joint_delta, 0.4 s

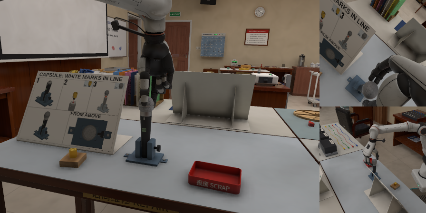R joints 3 15 79 -16 86 -59, 619 3 200, -32 -17 -93, 81 45 -36, 58, tips 21 27 176, 34 106 178, 9 106 178, -14 58 92, -31 56 83. Torso joints 344. Camera 39 -477 364, 78 58 -23, 60 -80 3

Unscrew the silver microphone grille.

R477458554392441979500t500500500i500500500m500500500r500500501l501499501
